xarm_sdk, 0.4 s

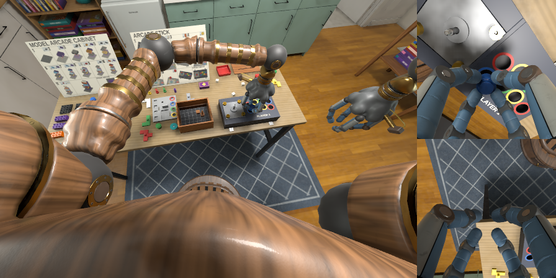R 447 -524 999, 0 0 -100, 55 84 0, 30, tips 0 -25 178, 25 0 179, 0 25 179, -24 0 178. L 585 -192 894, 0 0 -100, 95 32 0, 28, tips 0 24 178, 25 0 178, 0 -24 179, -24 0 178. Base. Camera 84 -7 1519, 41 5 -91, 11 -99 -1
right.set_servo_cartesian([447.4, -524.3, 998.9, 179.8, 0.2, 146.8])
right.set_gripper_position(132)
right.move_thumb(0.0, -24.7, 178.5)
right.move_index(25.0, -0.1, 178.5)
right.move_middle(0.3, 25.2, 178.9)
right.move_ring(-24.5, -0.2, 178.2)
left.set_servo_cartesian([585.5, -191.7, 893.5, 179.8, 0.1, 108.5])
left.set_gripper_position(123)
left.move_thumb(0.0, 24.1, 178.4)
left.move_index(24.9, 0.2, 177.7)
left.move_middle(0.1, -23.7, 178.8)
left.move_ring(-23.6, -0.1, 178.2)
base.move(0.0, 0.0, 0.0)

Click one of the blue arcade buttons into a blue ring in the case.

right.set_servo_cartesian([447.5, -524.2, 998.8, 179.9, 0.2, 146.8])
right.move_thumb(0.0, -24.8, 178.5)
right.move_index(25.1, -0.1, 178.5)
right.move_middle(0.4, 25.3, 178.8)
right.move_ring(-24.4, 0.2, 178.1)
left.set_servo_cartesian([584.9, -191.6, 872.2, 180.2, -0.1, 108.5])
left.set_gripper_position(57)
left.move_thumb(0.0, 17.4, 175.3)
left.move_index(18.5, 0.2, 174.6)
left.move_middle(0.8, -14.6, 174.6)
left.move_ring(-18.4, -0.1, 176.0)
base.move(0.0, 0.1, 0.0)
